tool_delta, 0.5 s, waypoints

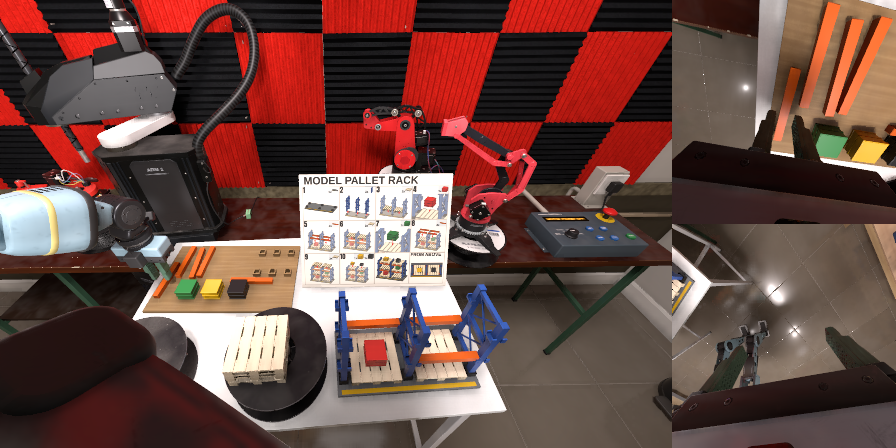R 472 287 -59, 1 100 0, 89 -1 -45, 110. L -462 554 452, 1 100 0, 100 -1 -3, 24. Base. Head 27 40. Camera 600, 0 64 77, 100 0 0

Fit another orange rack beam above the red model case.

R500500500 L501501522502499501500 B500500500
